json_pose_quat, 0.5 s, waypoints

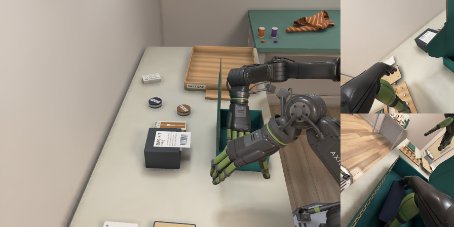R 469 -29 15, 0 4 -100, 2 100 4, 96, tips 15 -20 119, 21 112 121, 4 112 124, -12 105 122, -28 106 100. L 510 272 181, 0 0 -100, -100 0 0, 96, tips 15 12 123, 21 -106 124, 4 -106 125, -13 -107 122, -28 -104 102. Base. Camera 604 824 748, 10 -81 -58, -99 -9 -4
{"right": {"position": [0.469, -0.029, 0.015], "rotation": [0.001, -0.011, -1.000, -0.018], "gripper": 0.096, "thumb": [0.015, -0.020, 0.119], "index": [0.021, 0.112, 0.121], "middle": [0.004, 0.112, 0.124], "ring": [-0.012, 0.105, 0.122], "little": [-0.028, 0.106, 0.100]}, "left": {"position": [0.510, 0.272, 0.181], "rotation": [0.000, -0.707, 0.707, -0.001], "gripper": 0.096, "thumb": [0.015, 0.012, 0.123], "index": [0.021, -0.106, 0.124], "middle": [0.004, -0.106, 0.125], "ring": [-0.013, -0.107, 0.122], "little": [-0.028, -0.104, 0.102]}, "base": [0.000, 0.000, 0.000]}

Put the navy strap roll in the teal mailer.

{"right": {"position": [0.469, -0.028, 0.015], "thumb": [0.015, -0.028, 0.113], "index": [0.021, 0.121, 0.114], "middle": [0.004, 0.123, 0.115], "ring": [-0.012, 0.120, 0.113], "little": [-0.029, 0.118, 0.091]}, "left": {"rotation": [0.001, -0.707, 0.707, 0.000]}}
